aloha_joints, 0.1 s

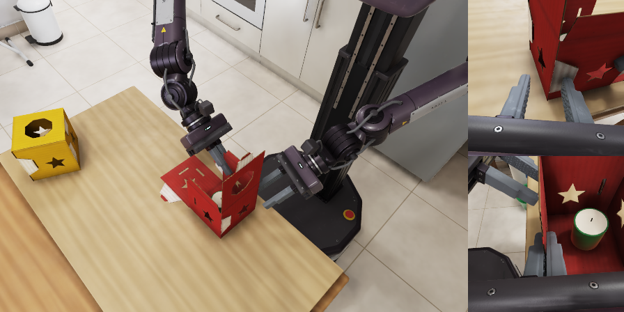R joints 51 42 -99 82 -20 24 34, 424 -32 838, 0 82 -57, 100 0 1, 1. L joints -30 9 -22 101 5 -9 -2, 412 72 829, 82 -29 -50, -34 -94 -1, 36. Torso joints 845. Base. Camera 763 289 1495, -45 -41 -79, -72 70 5
[-0.520, 0.161, -0.385, 1.755, 0.094, -0.164, -0.041, 0.33, 0.891, 0.730, -1.722, 1.431, -0.342, 0.412, 0.590, 0.01, 0.845, 0.000, 0.000, 0.000]

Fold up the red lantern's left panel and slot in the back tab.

[-0.534, 0.199, -0.374, 1.772, 0.052, -0.151, -0.016, 0.33, 0.894, 0.727, -1.726, 1.429, -0.347, 0.421, 0.584, 0.00, 0.845, 0.000, 0.000, 0.000]
